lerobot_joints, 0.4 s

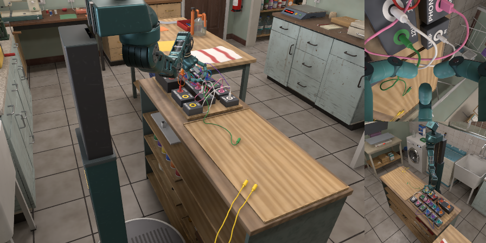R joints -50 54 56 -5 -108 89, 522 361 1039, 55 -43 -71, 54 -47 70, 25, tips 0 -20 136, 18 10 136, -18 10 137. Torso joints 735. Base. Camera -186 -933 1717, 35 76 -54, 91 -40 1
{"j1.pos": -50.5, "j2.pos": 53.8, "j3.pos": 56.2, "j4.pos": -4.7, "j5.pos": -108.5, "j6.pos": 88.9, "grip.pos": 17, "thumb_x.pos": 0.0, "thumb_y.pos": -20.0, "thumb_z.pos": 136.4, "index_x.pos": 18.2, "index_y.pos": 10.5, "index_z.pos": 136.2, "middle_x.pos": -18.1, "middle_y.pos": 10.4, "middle_z.pos": 136.5, "t1.pos": 735.4, "forward.pos": 0.0, "left.pos": 0.0, "turn_left.pos": 0.0}

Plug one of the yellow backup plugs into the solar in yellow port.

{"j1.pos": -50.5, "j2.pos": 53.7, "j3.pos": 56.6, "j4.pos": -4.7, "j5.pos": -108.6, "j6.pos": 88.9, "grip.pos": 17, "thumb_x.pos": 0.0, "thumb_y.pos": -20.0, "thumb_z.pos": 136.4, "index_x.pos": 18.6, "index_y.pos": 10.7, "index_z.pos": 136.3, "middle_x.pos": -18.9, "middle_y.pos": 10.9, "middle_z.pos": 136.5, "t1.pos": 773.5, "forward.pos": -0.1, "left.pos": 0.0, "turn_left.pos": 0.0}
